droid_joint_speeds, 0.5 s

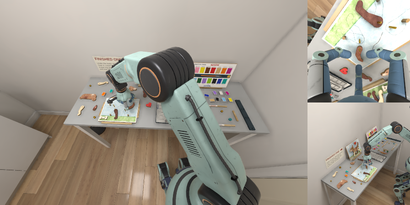R joints -30 37 81 -6 53 31, 482 289 73, 0 0 -100, 100 4 0, 39, tips 0 -28 132, 24 14 133, -24 14 133. Torso joints 228. Base. Camera 46 195 665, 57 -12 -81, -21 -98 0

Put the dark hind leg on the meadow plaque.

[0.44, 0.16, -0.36, 0.11, 0.17, -0.41, 0.72, 0.000, 0.000, 0.000, 0.000, 0.000, 0.000, 0.000, 0.000, 0.000, 0.000, 0.000, 0.000, 0.000]
